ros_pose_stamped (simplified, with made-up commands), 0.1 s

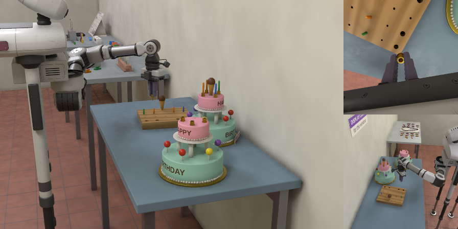R 645 184 173, 0 1 -100, 56 -83 -1, 14. Base. Camera 147 -1759 709, 28 91 -30, 96 -29 0
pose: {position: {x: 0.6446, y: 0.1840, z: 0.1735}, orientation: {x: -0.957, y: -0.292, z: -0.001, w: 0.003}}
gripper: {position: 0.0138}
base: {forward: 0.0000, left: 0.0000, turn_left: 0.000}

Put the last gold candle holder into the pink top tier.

pose: {position: {x: 0.6493, y: 0.1241, z: 0.1835}, orientation: {x: -0.957, y: -0.292, z: 0.000, w: 0.001}}
gripper: {position: 0.0084}
base: {forward: -0.0001, left: 0.0000, turn_left: 0.000}
